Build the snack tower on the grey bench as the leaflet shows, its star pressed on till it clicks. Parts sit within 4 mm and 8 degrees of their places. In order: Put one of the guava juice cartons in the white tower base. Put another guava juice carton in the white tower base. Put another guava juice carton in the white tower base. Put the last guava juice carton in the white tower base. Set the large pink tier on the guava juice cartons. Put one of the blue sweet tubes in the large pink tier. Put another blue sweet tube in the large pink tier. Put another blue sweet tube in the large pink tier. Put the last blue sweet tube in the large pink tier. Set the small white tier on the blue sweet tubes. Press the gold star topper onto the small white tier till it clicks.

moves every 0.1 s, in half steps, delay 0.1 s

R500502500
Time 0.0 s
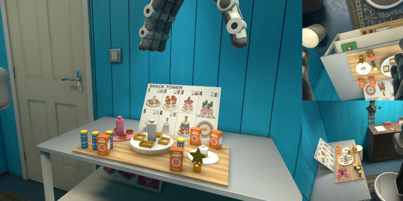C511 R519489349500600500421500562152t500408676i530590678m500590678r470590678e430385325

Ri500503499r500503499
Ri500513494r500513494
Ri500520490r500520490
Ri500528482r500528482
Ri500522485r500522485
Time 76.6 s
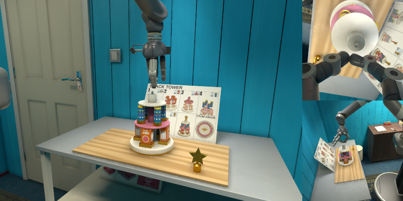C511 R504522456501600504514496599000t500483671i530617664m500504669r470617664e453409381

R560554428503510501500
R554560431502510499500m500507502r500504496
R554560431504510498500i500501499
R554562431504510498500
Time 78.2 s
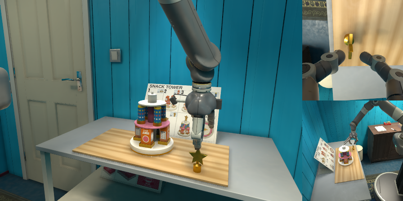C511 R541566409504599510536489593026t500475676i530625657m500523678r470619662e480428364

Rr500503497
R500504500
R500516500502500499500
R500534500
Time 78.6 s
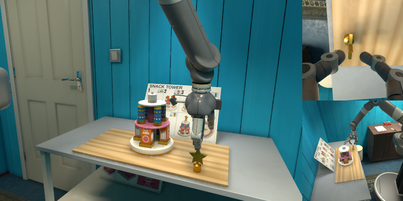C511 R541567410504599510536489593026t500475676i530625657m500523678r470616665e480428364

R500548500
R500554500t500504500m500496500r500509492
R500546500t500505500m500495500
R500532500t500505500m500495500
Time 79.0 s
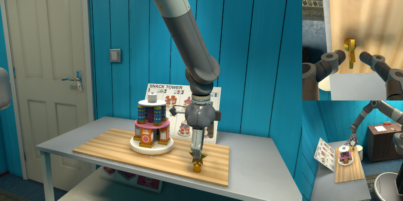C511 R542578409504599511536489593021t500477676i530625657m500521678r470618662e484436365

R498518501t500505500m500495500
Rt500505500m500495500
R500502500t500505500m500495500
Rt500505500m500495500
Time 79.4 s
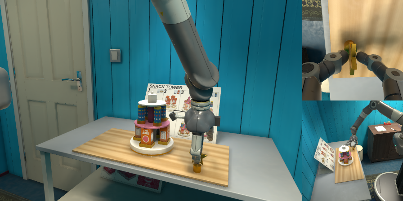C511 R541580410504599511536488593011t500481676i530625657m500516678r470620661e485437366

Rt500505500m500495500
Rt500505500m500495500
R500500500t500506498i500499501m500490496r500504496
R500490500t500516492i500494505m500474486r500501499
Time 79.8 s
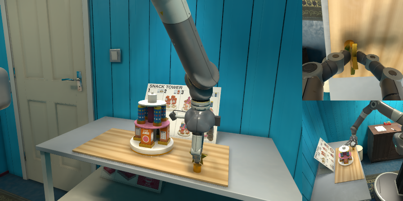C511 R542580410504599511536488593005t500485676i530625657m500513679r470620661e485437366

R498476501t500526485i500493506m500460474r500497502
R493454508t500528484i500492506m500458473r500494505
R484436517i500492506m500458473r500494505
R474424532500498500500t500527485i500492506r500496503
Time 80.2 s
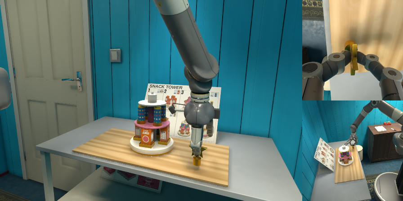C511 R541572411504599511536488593001t500487675i530617663m500511678r470613667e483433365

R463420542i500492505r500496502
R458418549i500492505r500497502
R455420553i500492505r500498501
R454424555i500492505r500495503
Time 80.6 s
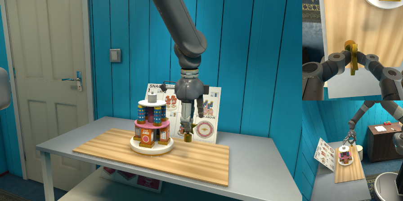C511 R531551422505599511535488593001t500487675i530607670m500511678r470609670e470417368

R454428558i500492505r500495503
R452428559i500491504r500495503
R452428559500498500500
R452430559
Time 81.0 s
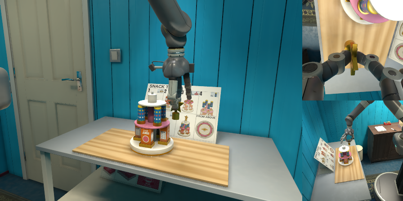C511 R522536434505599511535488593001t500487675i530598675m500511678r470604673e462411371

R450430560i500498501r500498501
R449432563
R449436563
R450442560r500498501
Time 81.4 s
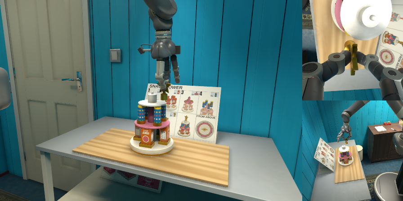C511 R511520447505599512534487593001t500487675i530595676m500511678r470602674e452404374

R454452555
R463472546502498499500
R471494535
R483510520
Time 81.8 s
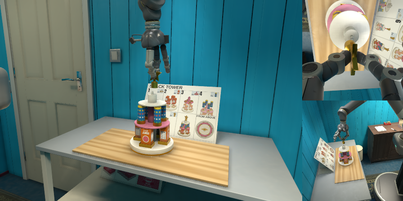C511 R502511459505599512534487593001t500487675i530595676m500511678r470600674e446402377

R495518507
R500514500
hold
hold
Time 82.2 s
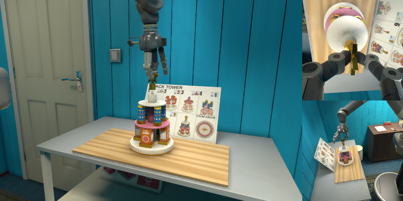C511 R500514461505599512534487593001t500487675i530594676m500511678r470600674e446403379

hold
R500506500498500501500
R500512500
R500516500
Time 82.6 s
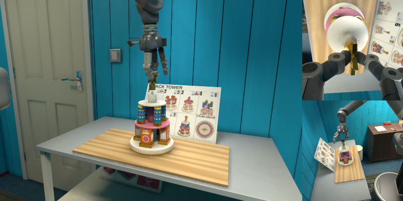C511 R500515461505599511534488593001t500487675i530594676m500511678r470600674e446404380

R500516500
R502516499
R499516498
R499514498
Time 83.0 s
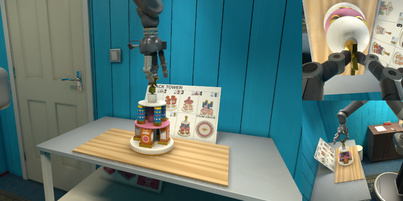C511 R500518460505599511534488593001t500487675i530594676m500511678r470600674e447405381

R500510500
hold
R500506500
hold
hold
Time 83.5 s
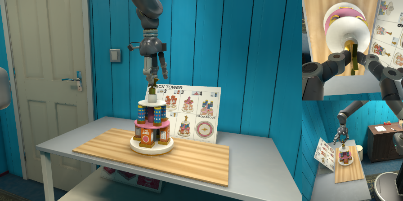C511 R500519461505599512534488593001t500487675i530594676m500511677r470600674e447405381

R500512500
R500518500
R499524498
R499530498
R500532500
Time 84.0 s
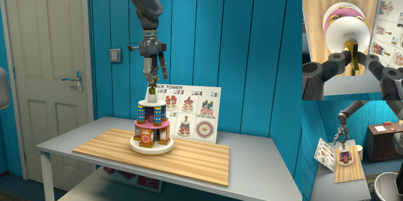C511 R500519461505599512534487593000t500488674i530594676m500512677r470600674e448405381

R500532500
hold
R499530498
R499520498
R500510500
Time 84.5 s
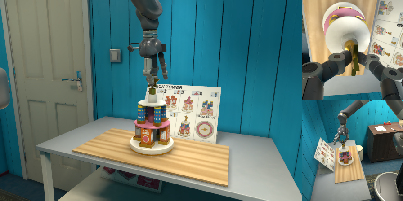C511 R500519460505599512534487593000t500488674i530594676m500512677r470600674e448405381

R500500500
R500492500
hold
R499496498
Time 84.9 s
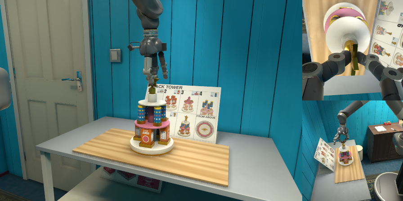C511 R500518461505599511534488593001t500488675i530594676m500512677r470600674e447405381

hold
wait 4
R501500497
hold
hold
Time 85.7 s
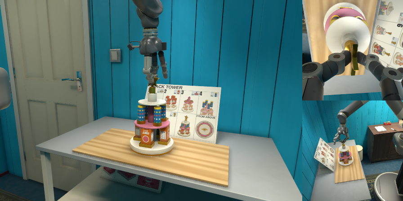C511 R500518460505599512534488593001t500488675i530594676m500512677r470600674e447404380

R500502500
hold
R500504500
R499510498
R499512498
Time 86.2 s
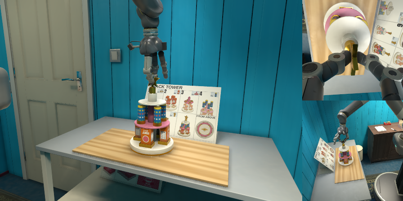C511 R500518460505599512534487593001t500488675i530594676m500512677r470600674e447405381

R499510498
R499508498t500514493m500477489
R499506498t500499500m500499500
Rt500498500m500501500
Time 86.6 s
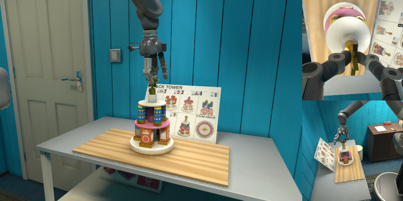C511 R500519460505599512534487593001t500487675i530594676m500512677r470600674e447405381

R500506500t500497500m500502500
R500496500t500497500m500503500
R500478500t500491501i500509496m500507500r500507496
R499452498t500490501i500517491m500509500r500514491
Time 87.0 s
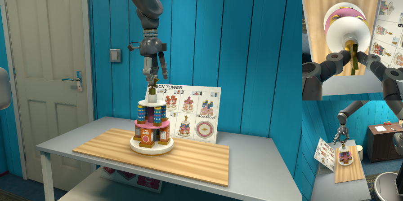C511 R500518460505599511534488593008t500484675i530595676m500515678r470600674e447405381

R496432497i500517491r500515490
R481422494i500516489m500504500r500514490
R457420486i500515489r500512490
R441424481i500512491r500509492
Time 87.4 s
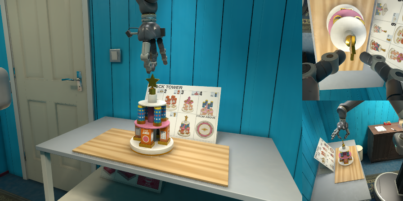C511 R497503459505599512534487593025t500475676i530614665m500523678r470617664e443400376

R439434482r500506495
R447448485i500503497
R456460489
R469472492
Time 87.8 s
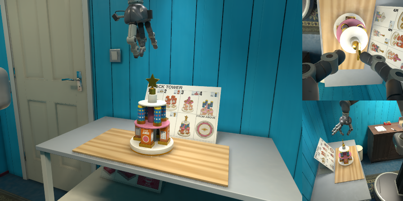C511 R485488456505599512534487593026t500475676i530622659m500523678r470625657e432391368

R478482493i500504496
R489492497
hold
hold
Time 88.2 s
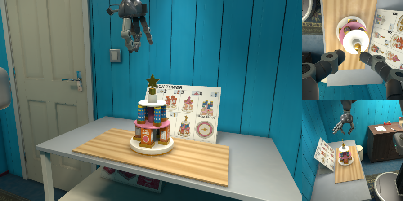C511 R481484454505599512534487593026t500475676i530622660m500523678r470624657e428389365

hold
R500502500
hold
hold
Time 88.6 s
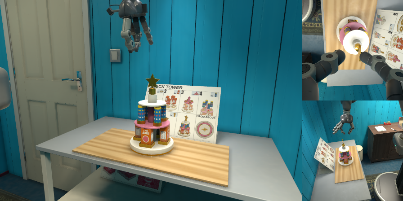C511 R481484455505599511534488593026t500475676i530622660m500523678r470624657e428389366

hold
hold
hold
hold
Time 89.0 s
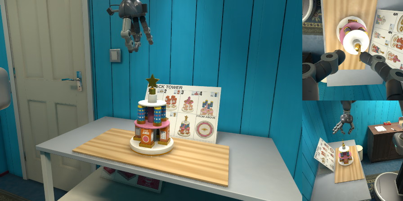C511 R481484455505599511534488593026t500475676i530622660m500523678r470624657e428389366

done
